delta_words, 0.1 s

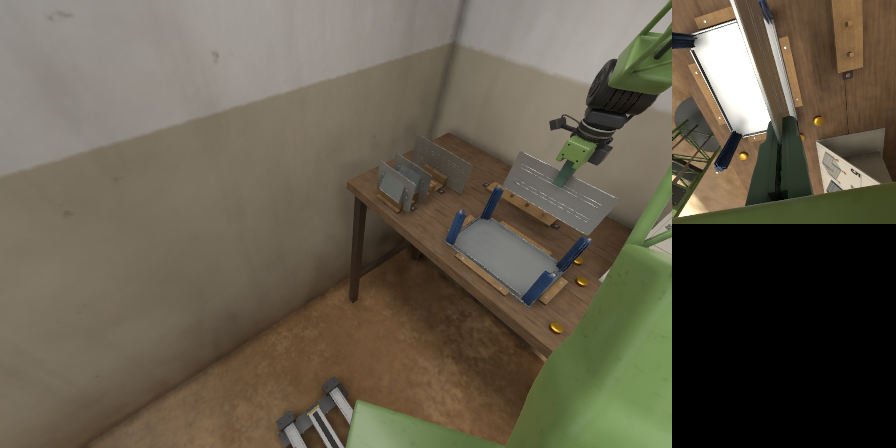R 544 492 591, 0 100 0, 80 0 60, 1. Camera 706, 0 73 69, 100 0 0

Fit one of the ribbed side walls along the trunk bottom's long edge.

R down 4 tipaway 0 close 1
